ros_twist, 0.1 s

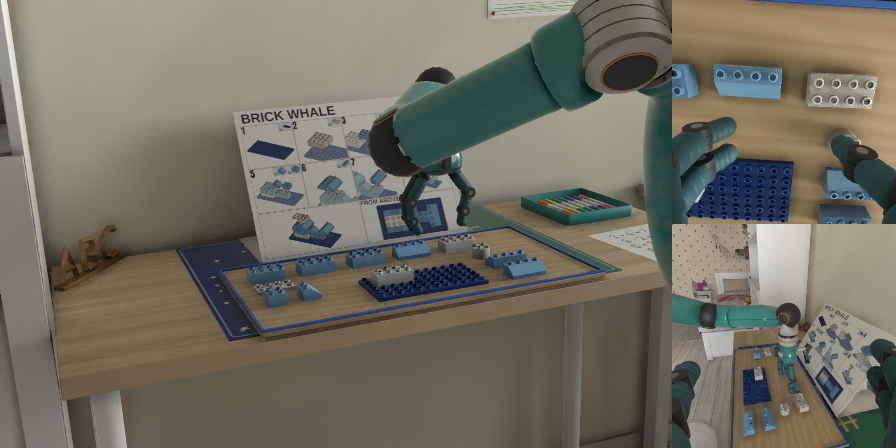R 397 -116 1121, 33 94 -12, 94 -32 6, 126, tips 0 -75 146, 12 74 147, -12 74 147. L 523 207 820, 0 0 -100, -8 -100 0, 73, tips 0 46 145, 12 -44 147, -12 -44 147. Base. Camera -735 942 1228, 89 -38 -27, -41 -91 -5

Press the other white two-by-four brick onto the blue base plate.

right_twist: {linear: {x: 0.000, y: 0.000, z: 0.000}, angular: {x: 0.00, y: 0.00, z: 0.00}}
right_gripper: {position: 0.126}
right_thumb: {thumb_x: 0.000, thumb_y: 0.000, thumb_z: 0.000}
right_index: {index_x: 0.000, index_y: 0.000, index_z: 0.000}
right_middle: {middle_x: 0.000, middle_y: 0.000, middle_z: 0.000}
left_twist: {linear: {x: 0.086, y: -0.153, z: -0.025}, angular: {x: -0.02, y: 0.00, z: 0.04}}
left_gripper: {position: 0.073}
left_thumb: {thumb_x: 0.000, thumb_y: 0.000, thumb_z: 0.000}
left_index: {index_x: 0.000, index_y: 0.000, index_z: 0.000}
left_middle: {middle_x: 0.000, middle_y: 0.000, middle_z: 0.000}
cmd_vel: {linear: {x: 0.000, y: 0.000}, angular: {z: 0.00}}
